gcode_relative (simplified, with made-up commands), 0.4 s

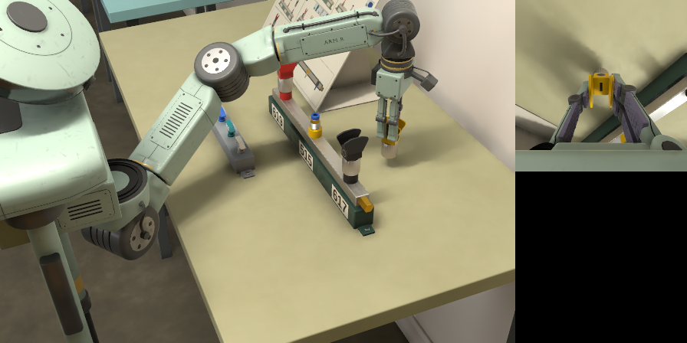R 830 51 103, 0 0 -100, -78 -63 0, 32. Base. Camera 169 -997 921, 25 75 -61, 94 -35 -5

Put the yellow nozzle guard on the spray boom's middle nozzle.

G91 G1 X-18.9 Y-3.0 Z49.2 A-0.1 B-0.1 C-35.3 S26.6
